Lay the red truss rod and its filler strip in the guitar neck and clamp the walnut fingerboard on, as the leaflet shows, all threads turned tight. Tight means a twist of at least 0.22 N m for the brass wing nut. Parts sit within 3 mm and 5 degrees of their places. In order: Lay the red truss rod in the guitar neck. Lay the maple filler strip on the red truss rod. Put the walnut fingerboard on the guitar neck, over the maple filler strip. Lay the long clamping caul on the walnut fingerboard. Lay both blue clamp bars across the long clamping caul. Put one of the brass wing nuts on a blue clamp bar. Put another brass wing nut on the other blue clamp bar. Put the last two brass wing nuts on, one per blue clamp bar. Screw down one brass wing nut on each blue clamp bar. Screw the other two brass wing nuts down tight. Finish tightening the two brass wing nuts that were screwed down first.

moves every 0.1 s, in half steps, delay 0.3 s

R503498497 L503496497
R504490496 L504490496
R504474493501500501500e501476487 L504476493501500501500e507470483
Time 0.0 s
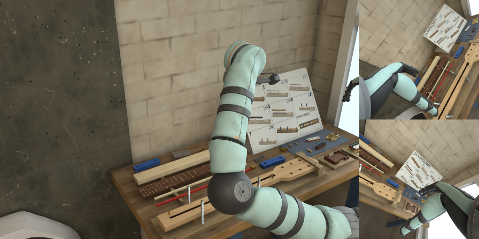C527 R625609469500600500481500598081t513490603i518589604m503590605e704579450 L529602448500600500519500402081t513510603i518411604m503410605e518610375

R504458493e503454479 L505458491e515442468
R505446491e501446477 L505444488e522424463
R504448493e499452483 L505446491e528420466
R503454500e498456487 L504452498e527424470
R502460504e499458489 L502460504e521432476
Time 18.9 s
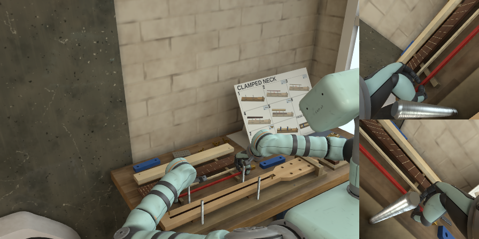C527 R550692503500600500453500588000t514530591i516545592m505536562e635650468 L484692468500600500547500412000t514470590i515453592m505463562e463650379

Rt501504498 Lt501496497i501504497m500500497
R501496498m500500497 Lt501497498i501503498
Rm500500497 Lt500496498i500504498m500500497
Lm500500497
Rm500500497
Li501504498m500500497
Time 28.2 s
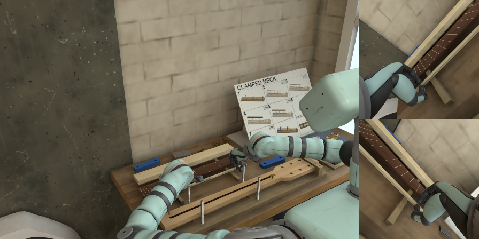C527 R546692511494599511453488587000t514530591i516547592m505536562e632652468 L480692475494599511547512413000t515471591i516453592m505464562e465651380

Rt501503497i501496497m500500497 Lt501497497i501504497m500500498
Lm500500497
R502498496498500499500t501504498i501495498 L502498496498500499500t500496498
R503496493494500498500m500500497 L502496494497500497500m500500497
R503496493493500495500 L505496493493500495500m500500497
R503498493493500495500m500500497 L505496493491500496500
R503498493491500496500 L504498495491500496500m500500497
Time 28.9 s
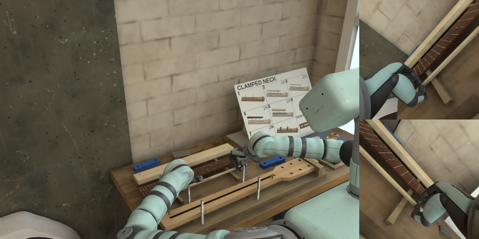C527 R546692511495599510453489588000t515530590i516545592m505536559e632651468 L480692475495599510547511413000t515471590i516455591m506464559e465651380

R502498494491500496500 L502498494492502494500
R502498496493500495500m500501498 L502498494493502495500
R502498496495500496500 L502498496496500498500
Lm500499499
L502498496498500499500
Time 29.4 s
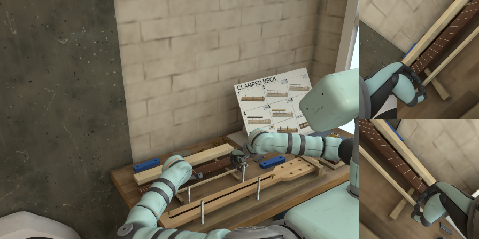C527 R547692509499600502453498588000t515529590i516545592m506537556e631650469 L481692474499600502547502412000t514471591i516455591m506464555e465650382

hold
hold
R501486498 L501486498
R503474497 L502474496
R506456490 L506456490
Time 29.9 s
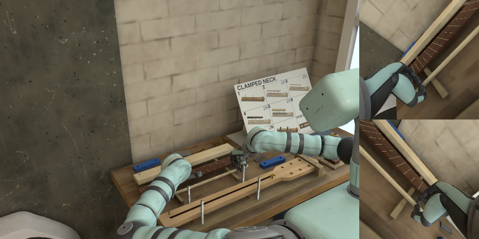C527 R547692509500600500453500588000t515529591i516545592m505538554e630650469 L481692473500600500547500412000t515471591i516455591m506463554e465649382

R511442479 L510442480
R518432462 L517432464e481466488
R521428448 L521428448e475460481
R524426441 L525428439
R527434433 L527434433
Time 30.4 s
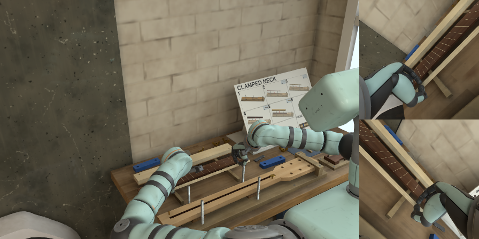C527 R548682506500600501453500588000t515529591i516545592m505537554e634644470 L482681470500600500547500412000t514471591i516455591m506463554e462644380

R532454427 L532452427
R536476422 L536478422
R532512433 L532514433
R524546452 L522544451
R513556473 L513556473
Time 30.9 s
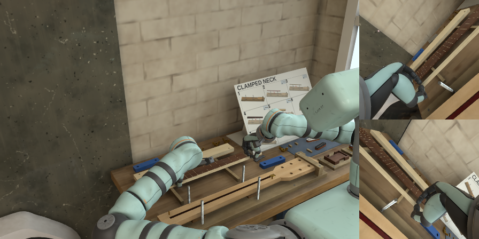C527 R556666488500600501453499588000t515529591i516545592m505537554e642636472 L490666452500600501547501412000t515471591i516455591m506463554e455634372

R505552489 L506552490
R502540496 L503540497
R501528498 L501528498
R502514496 L501514498
R501504498 L501504498
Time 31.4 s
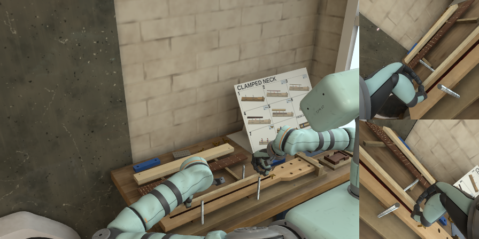C527 R560678479500600501453500588000t515529591i516545592m505537554e645644469 L494678444500600500547500412000t514470591i516455592m506463554e455642367

R501498498
L501498498
hold
hold
hold
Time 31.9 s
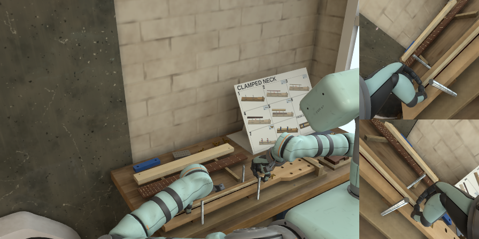C527 R560681479500600500453500588000t515529591i516545592m505537554e645645468 L494681444500600500547500412000t514470591i516455592m506463554e455643367

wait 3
R500498500
R500500500 L501500498
R501502498 L501502498
R503504499 L501502498
R503504499 L503504499
R501504498 L501504498
R501504498 L501504498
R501502498
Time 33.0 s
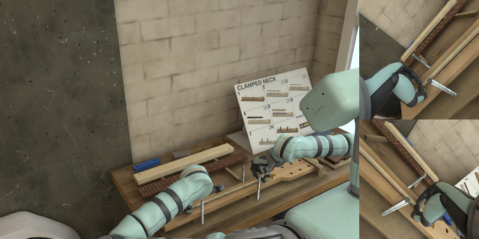C527 R560682479500600500453500588000t515529591i516545592m506537554e645646468 L494682444500600500547500412000t514471591i516455591m506463554e455644367

hold
L501498498
hold
hold
hold
